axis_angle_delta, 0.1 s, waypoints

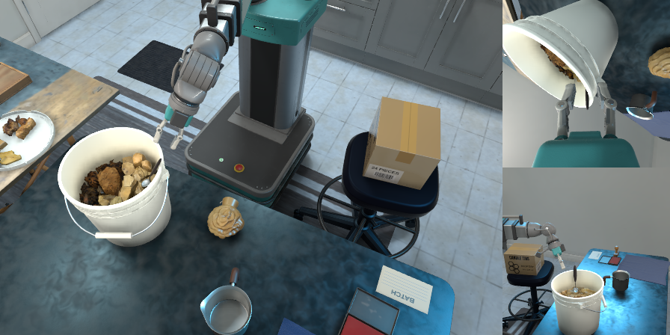R 660 131 255, 49 -27 -83, -39 78 -48, 30. Camera 1064 591 925, -52 -29 -80, -50 87 1

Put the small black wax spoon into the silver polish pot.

position: 0.5 0.3 0.0
